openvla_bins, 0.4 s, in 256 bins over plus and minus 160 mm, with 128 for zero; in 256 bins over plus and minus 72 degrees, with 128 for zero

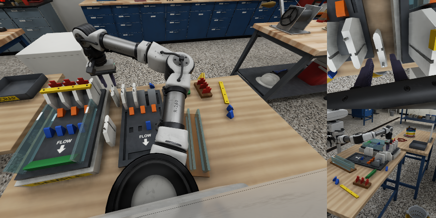R -284 -132 578, -1 62 78, -97 19 -16, 36. Base. Head -10 52. Camera 508, 0 -62 -78

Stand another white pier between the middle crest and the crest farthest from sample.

128 148 154 128 128 128 83 128 128 128 128 128
